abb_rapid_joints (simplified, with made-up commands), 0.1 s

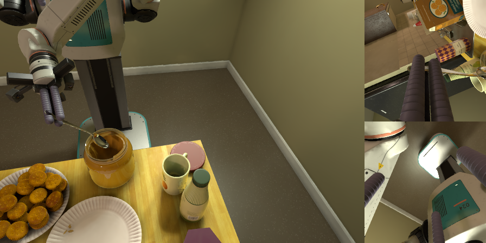R joints 148 38 86 109 97 130 -150, 345 -86 413, 0 0 -100, 0 -100 0, 116. L joints 139 1 52 109 -98 -93 58, 682 -33 268, 96 19 -21, -23 8 -97, 9. Torso joints 729. Camera 1071 124 649, -64 23 -73, 25 97 8
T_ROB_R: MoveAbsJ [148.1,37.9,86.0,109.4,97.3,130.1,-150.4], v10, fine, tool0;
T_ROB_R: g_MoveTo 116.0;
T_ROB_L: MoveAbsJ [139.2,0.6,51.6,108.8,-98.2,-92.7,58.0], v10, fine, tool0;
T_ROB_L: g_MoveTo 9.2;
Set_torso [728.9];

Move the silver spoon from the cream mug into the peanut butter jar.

T_ROB_R: MoveAbsJ [148.2,37.9,85.9,109.3,97.3,130.3,-150.6], v10, fine, tool0;
T_ROB_L: MoveAbsJ [136.5,-1.5,49.5,109.2,-100.2,-94.2,63.1], v300, fine, tool0;
T_ROB_L: g_MoveTo 0.0;
Set_torso [727.6];
